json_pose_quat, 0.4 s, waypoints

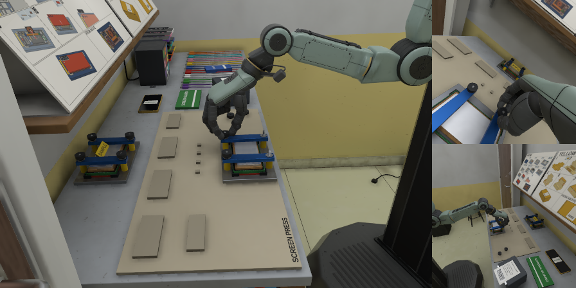R 565 -155 74, 2 0 -100, 97 -25 2, 13, tips 16 40 148, 32 71 149, 7 74 149, -14 50 71. Base. Camera 853 602 504, -28 -82 -50, -94 34 -3
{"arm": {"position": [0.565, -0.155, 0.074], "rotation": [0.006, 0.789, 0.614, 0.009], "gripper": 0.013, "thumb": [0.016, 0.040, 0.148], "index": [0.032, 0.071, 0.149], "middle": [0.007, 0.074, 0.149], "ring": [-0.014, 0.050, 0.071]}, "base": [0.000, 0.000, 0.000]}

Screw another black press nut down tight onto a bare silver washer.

{"arm": {"position": [0.566, -0.157, 0.074], "rotation": [0.008, 0.911, 0.412, 0.004], "gripper": 0.000, "thumb": [0.025, 0.063, 0.140], "index": [0.029, 0.062, 0.145], "middle": [0.007, 0.062, 0.144], "ring": [-0.014, 0.051, 0.068]}}
